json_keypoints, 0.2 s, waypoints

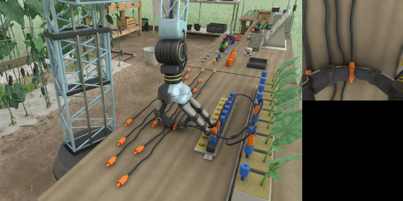R 701 -46 9, 11 5 -99, 92 37 12, 6, tips 0 -17 158, 30 123 158, 0 12 160, -30 124 158. Base. Camera 1194 -622 495, -66 60 -45, 67 74 1
{"arm": {"points": [687.4, -51.9, 128.4, 688.9, -50.7, 7.7, 712.9, -40.9, 11.0], "thumb": [0.0, -17.4, 157.6], "index": [30.3, 123.5, 157.7], "middle": [0.0, 12.0, 160.4], "ring": [-30.3, 123.7, 157.5]}, "base": [0.0, 0.0, 0.000]}

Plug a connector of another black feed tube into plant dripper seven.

{"arm": {"points": [687.5, -51.7, 127.4, 691.7, -49.3, 7.1, 710.1, -41.9, 9.6], "thumb": [0.0, 2.6, 145.2], "index": [30.3, 115.8, 163.8], "middle": [0.0, -18.6, 137.5], "ring": [-30.3, 116.1, 163.6]}, "base": [0.2, 0.0, 0.000]}
